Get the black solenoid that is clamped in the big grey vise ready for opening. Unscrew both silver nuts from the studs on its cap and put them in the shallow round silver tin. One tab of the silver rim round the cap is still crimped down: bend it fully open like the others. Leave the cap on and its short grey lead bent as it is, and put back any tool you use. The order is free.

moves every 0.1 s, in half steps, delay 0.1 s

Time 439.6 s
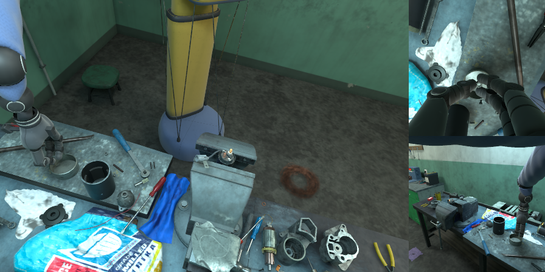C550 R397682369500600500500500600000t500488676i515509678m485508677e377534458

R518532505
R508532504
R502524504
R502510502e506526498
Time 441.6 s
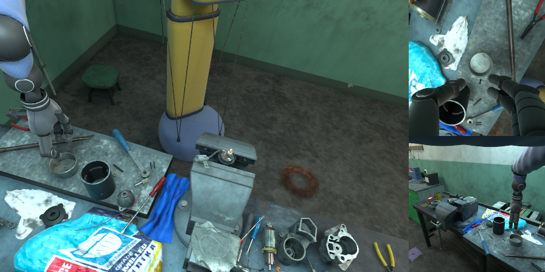C550 R409663369500600499491501600047t500464677i515534678m485534678e372533463

R584444499502480502500
R590452499502478500500
R596454499502478500500
R596454499502478500500e533488457
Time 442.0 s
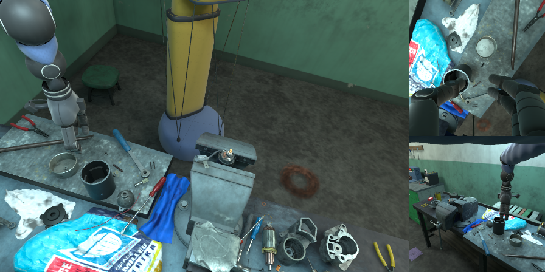C550 R427651368500600499477501597048t500464677i515534678m485534678e375532460

R598454499502478500500e537486455
R596454499500480500500e539486455
R598456499500480500500e541486455
R598456499502480500500e544482451
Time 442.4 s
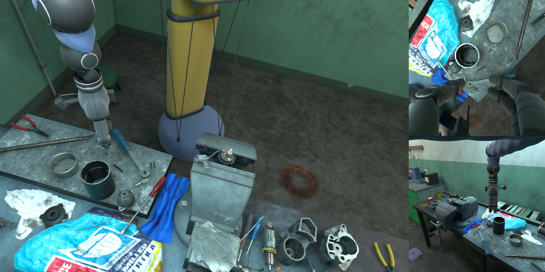C550 R448642367500600499461500592048t500464677i515534678m485534678e382529451

R596454499502478500500
R598454499500478500500
R600460499500476500500
R602464499500474498500e562462450
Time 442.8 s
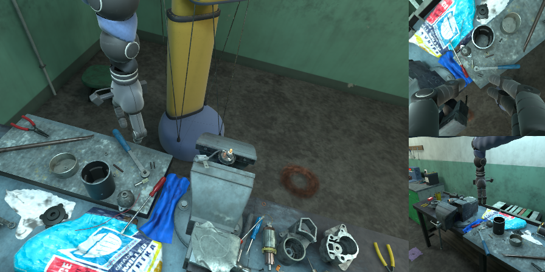C550 R470633366500600499447500585048t500464677i515534678m485534678e392526441

R604468499500478498500e570446448
R604470499500482500500e572450450
R604478499500484500500
R604484499500484500500e580470453
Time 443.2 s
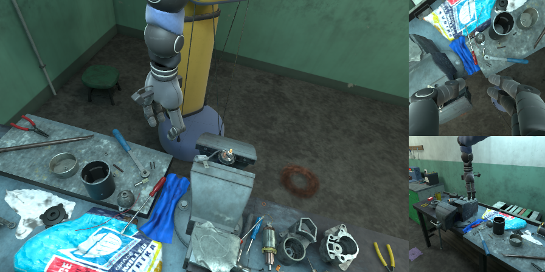C550 R492627366500600500434500575048t500464677i515534678m485534678e406516430

R606488499500482498500e584464455
R606488499500480498500e581472459
R604490499500480498500e583484461
R600494499500480500500
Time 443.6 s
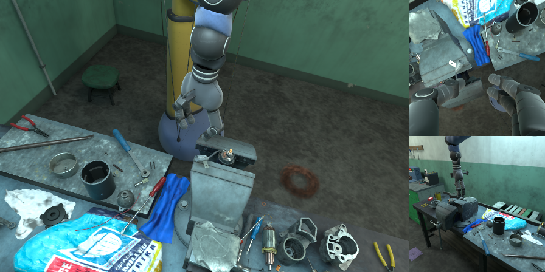C550 R515626365500600500424500565048t500464677i515534678m485534678e424509421

R594510499498482500500
R586528499498488498500
R562536500500492498500
R538532501
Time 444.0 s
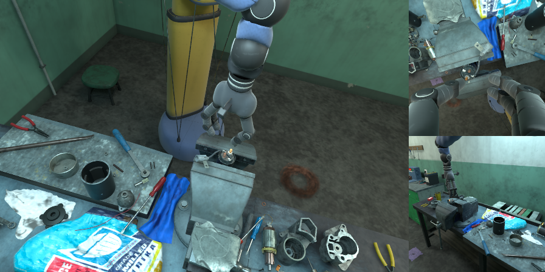C550 R535630364500600500417500556048t500464677i515534678m485534678e442508413

R516518503
hold
hold
hold
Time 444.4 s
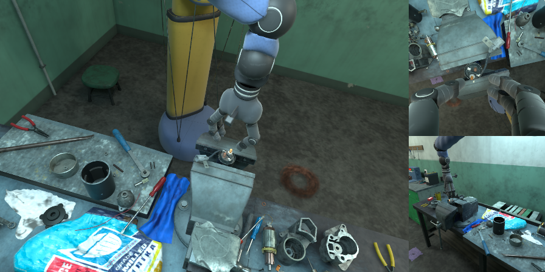C550 R538634363500600500416500555048t500464677i515534678m485534678e447510411

R502496504
hold
hold
hold
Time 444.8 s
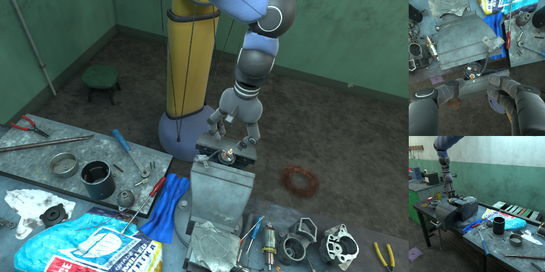C550 R538633364500600500417500555048t500464677i515534678m485534678e447510411

R500498504
hold
R502504508
R506520514
R505536518
R504542514e510520494
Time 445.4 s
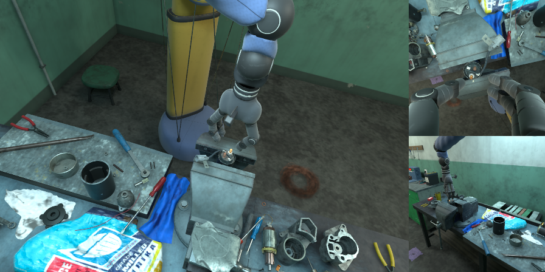C550 R538636365500600500417500555048t500464677i515534678m485534678e447511411

R502538508498500500500
R502526504
R500514504
R494504506
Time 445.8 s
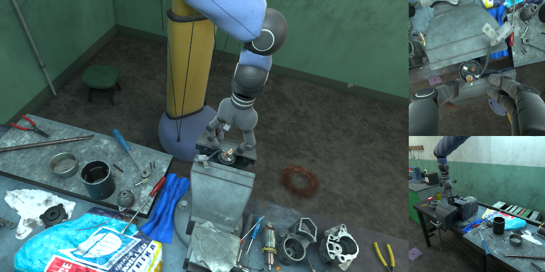C550 R539645366500600500416500555048t500464677i515534678m485534678e448515410

R490498506
R490496506
hold
R496498504t500503499
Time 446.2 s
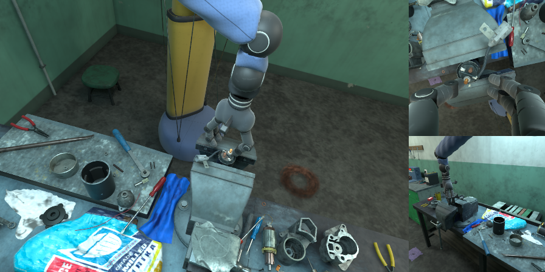C550 R537645367500600500416501555050t500462677i515534678m485534678e447515411

Rt500504499
Rt500505499
hold
Rt500506499
hold
R498498504500500502500t500507498
R498500506
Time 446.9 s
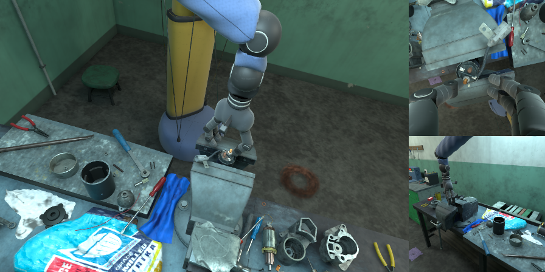C550 R537645367500600499416501555050t500461677i515534678m485534678e446515411

Rt500508498
R496500508
Rt500508499
R494498508
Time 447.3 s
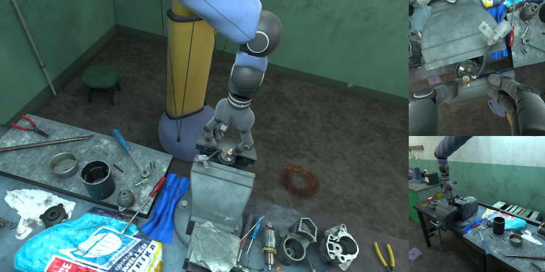C550 R537646367500600499416501554049t500463676i515534678m485534678e446515411

R494498508t500508499
R494500508
R492500508
R492500508
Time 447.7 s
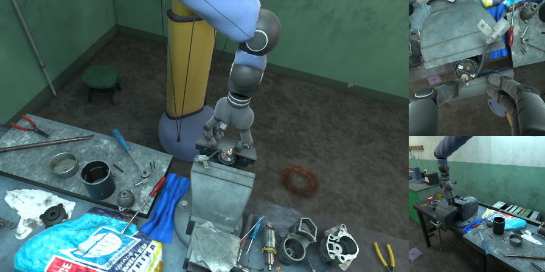C550 R537646368500600499416501554048t500464676i515534678m485534678e446515411

R492500508
R490500506t500508499
R490500506
R490502506
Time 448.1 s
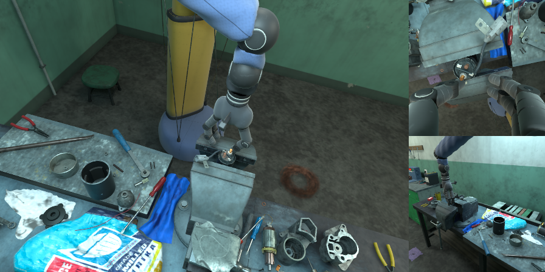C550 R536645369501600499416501554048t500463677i515534678m485534678e445516411

R490502504
R492500502
R494500502t500499501
R494500502t500497501
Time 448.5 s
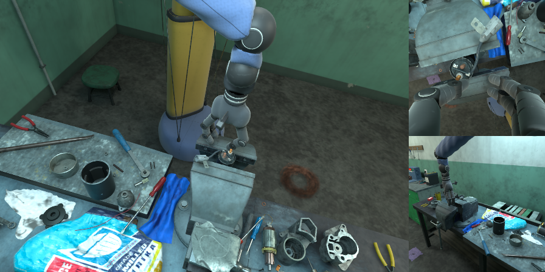C550 R534646370500600499416501554039t500472675i515534678m485534678e443516412

R494498504t500495501
R494498504t500493501
R496498506t500493501
R498498510t500493501
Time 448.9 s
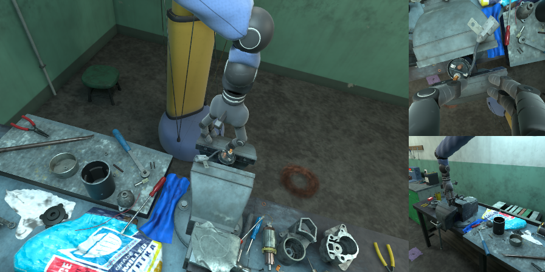C550 R533646371500600500416500554043t500469676i515534678m485534678e442516412

R502498512t500494501
R505496516500500500500t500496501
R514494510t500499500
R530494497t500501500
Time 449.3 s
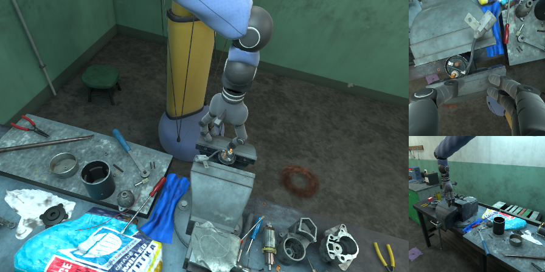C550 R534646373500600500416500554049t500462677i515534678m485534678e442516412

R537496479t500502500
R523498463e540502487
R505498464e524500493
R499496482
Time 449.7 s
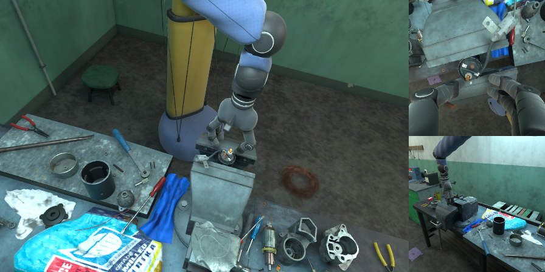C550 R539646367500600500416500554048t500464677i515534678m485534678e449516410

hold
hold
hold
hold
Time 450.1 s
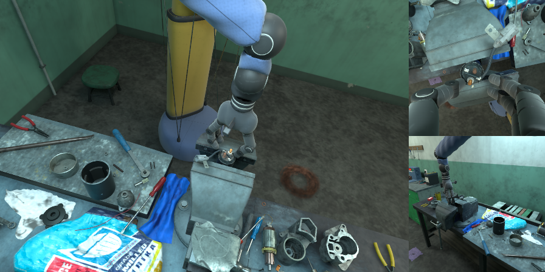C550 R539646365500600500416500554048t500464677i515534678m485534678e449515410

hold
hold
hold
hold
R492496504
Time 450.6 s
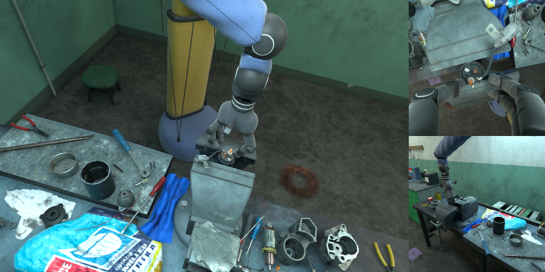C550 R539646365500600500416500554048t500464677i515534678m485534678e449515410

R486496506
R490496512
R495498518
R497498520
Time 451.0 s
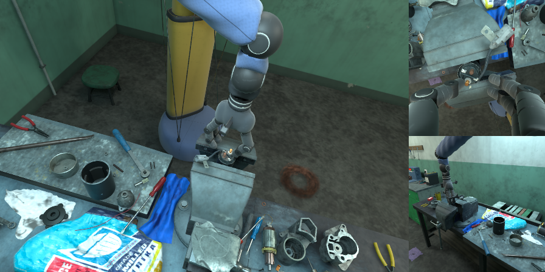C550 R537646366500600499416500554050t500462677i515534678m485534678e447515410

R493498518502502500500t500503499
R489498516t500504499
R488498514t500505499
R484498511500500502500
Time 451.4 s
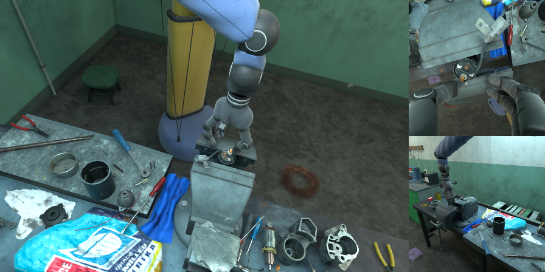C550 R536646369501600500416500555051t500460677i515534678m485534678e445516411

R482498509t500507499
R488500512t500507498
R501498516t500503499
R524496507t500499500
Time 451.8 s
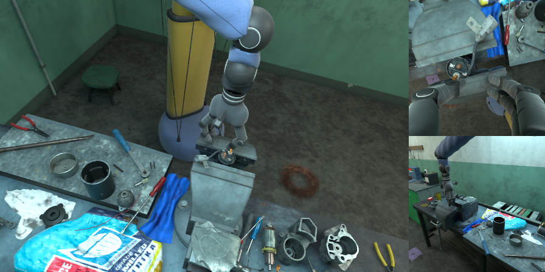C550 R533646372500600500416500554045t500467676i515534678m485534678e442516412

R540496489t500497501
R533496469
R511496460t500498501e524500493
R491496476e506500498
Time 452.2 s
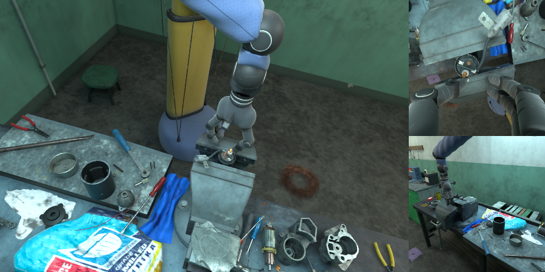C550 R539646369500600500416499555046t500465676i515534678m485534678e448516410

R482496497e488500504
R488496512
R495496518
R497498520t500503499
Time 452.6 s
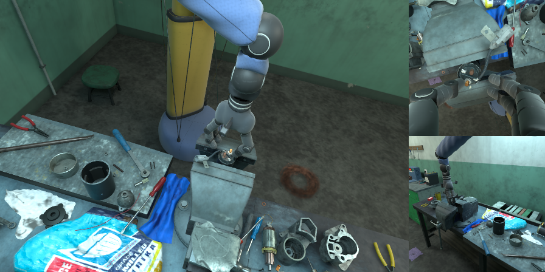C550 R537646366500600500416500555050t500462677i515534678m485534678e447515410

R495500520
R489498518t500504499
R485498516t500505499
R484498511
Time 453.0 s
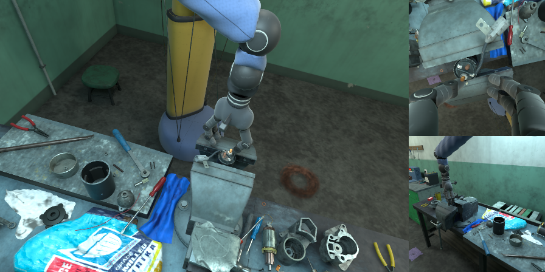C550 R536646369500600500416500555051t500461677i515534678m485534678e445515411

R482498509t500507499
R486500514t500507499
R499500518
R524498507t500499500
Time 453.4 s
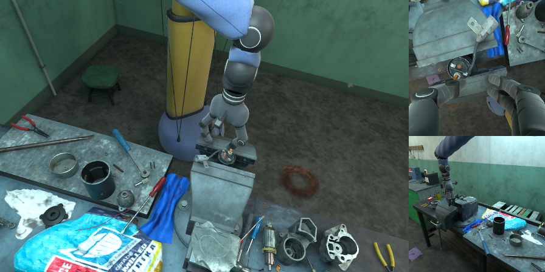C550 R533646371500600500416500554045t500466676i515534678m485534678e442516412

R540496489t500498501
R533496471t500497501
R511496462
R491496476t500499500
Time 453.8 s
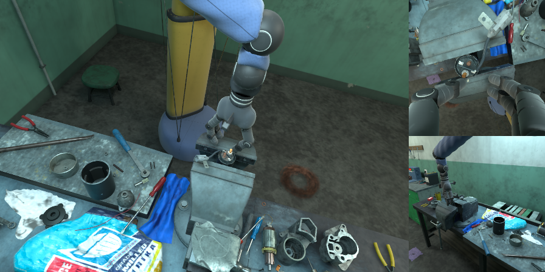C550 R539646369500600500416499555046t500465677i515534678m485534678e448516410

R482496497
R488496512
R495496518
R499498520
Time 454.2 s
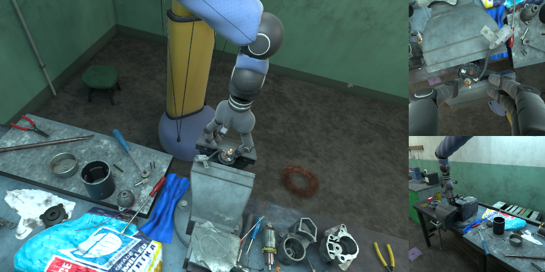C550 R537646366500600500416500555050t500461677i515534678m485534678e447516410

R495500520t500505499e494496502
R491500518e494498502
R487498516t500505499
R482498511t500506499
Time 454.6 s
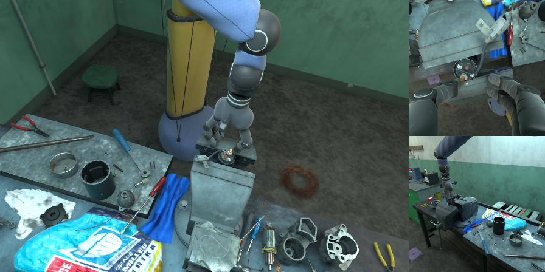C550 R536646369500600500416500554050t500461677i515534678m485534678e445515411

R480498509
R486500514t500507499
R499500518
R524498507t500499500
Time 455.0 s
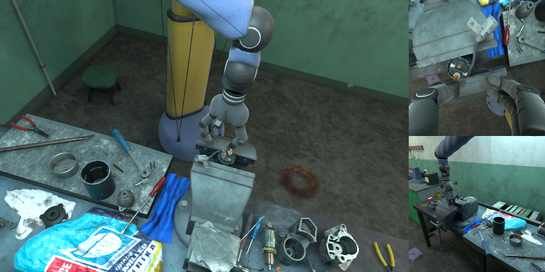C550 R533646371500600500416500554045t500467676i515534678m485534678e442515412

R542496489t500497500
R533494471
R513496462
R499496474
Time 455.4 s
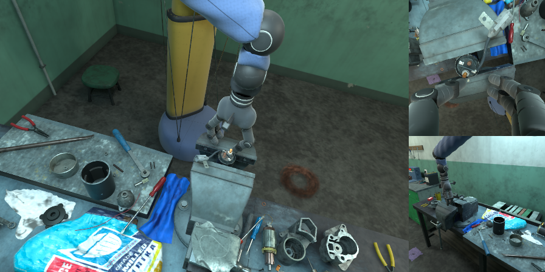C550 R539646369499600500416499555047t500465676i515534678m485534678e448516410

hold
hold
R502496504
hold
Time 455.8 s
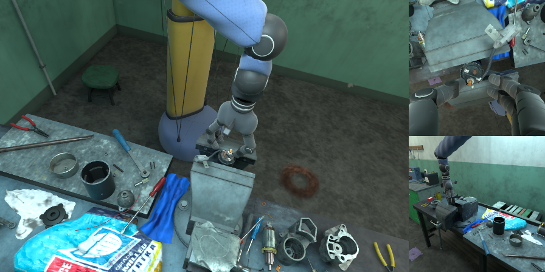C550 R539646365500600500416500555047t500464676i515534678m485534678e449516410

hold
hold
R502498502
hold
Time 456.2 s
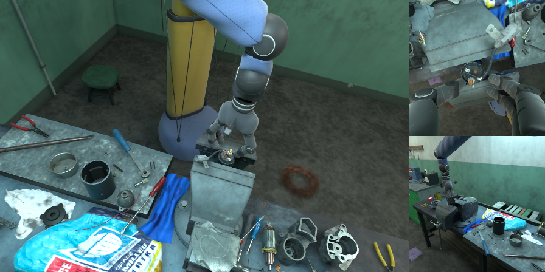C550 R539646365500600500416500555047t500464676i515534678m485534678e450516410

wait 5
R500496504
hold
R498496506
R496496514
R491496518
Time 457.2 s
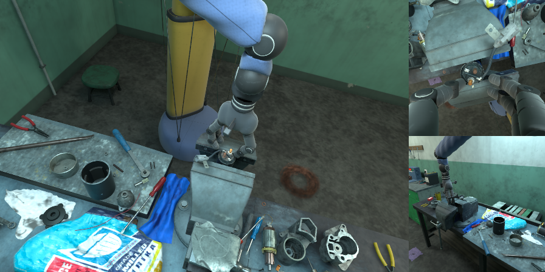C550 R539646365500600500416500555047t500464676i515534678m485534678e450516410

R490498514
R492498508t500500501
R494498506
R496498506500500500500
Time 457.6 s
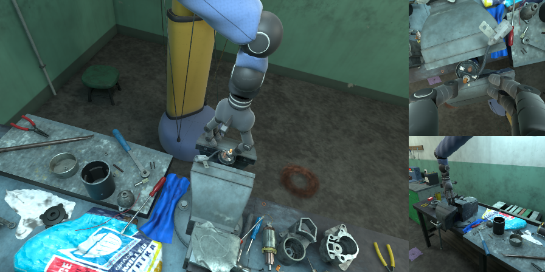C550 R537646367500600500416500555050t500462677i515534678m485534678e447516410

R496498506
R494498506t500504499
R494498506
R496498508t500506499
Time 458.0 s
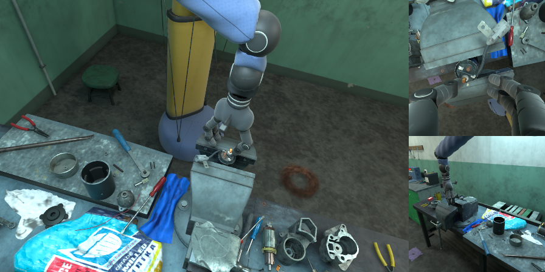C550 R537646368500600500416500554051t500460677i515534678m485534678e446516411

R496498508
R494498508t500507499
Rt500507499
R494500506t500508498
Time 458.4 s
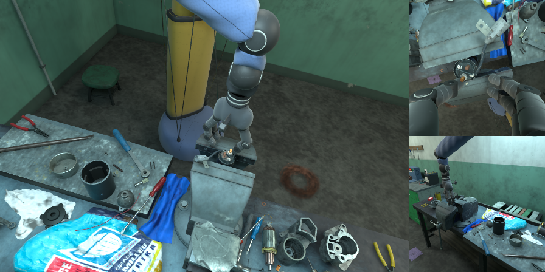C550 R536645369501600500416500554051t500461677i515534678m485534678e445516411

Rt500509498
hold
Rt500509498
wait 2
R492500502t500509499
R490502502
R490502504
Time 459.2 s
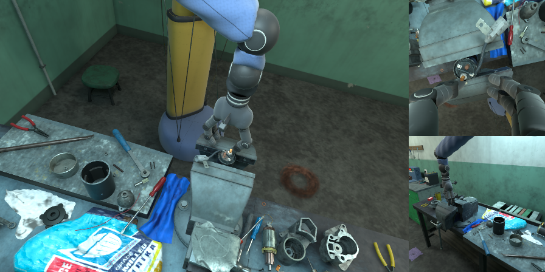C550 R536645369501600500416501554049t500463676i515534678m485534678e444516411

R488502504t500510498
R488504504
Rt500511498e506498498
R488504504
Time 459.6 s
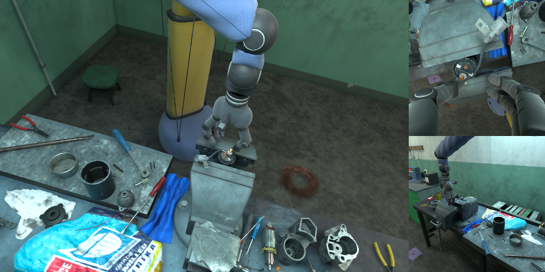C550 R536645369501600500416501554049t500463677i515534678m485534678e444516411

R488502502
hold
R494500498t500501500
Rt500499500
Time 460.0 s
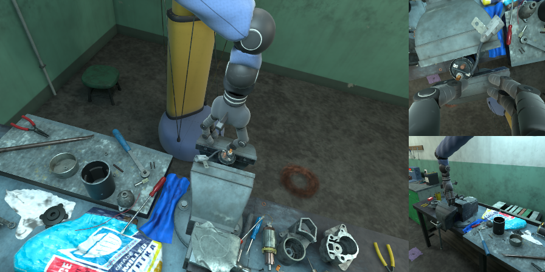C550 R535646370501600500415501553041t500471675i515534678m485534678e443515412

Rt500498501
Rt500497501
Rt500496501
R494500498t500495501
R494498500t500494501
R494498504t500494501
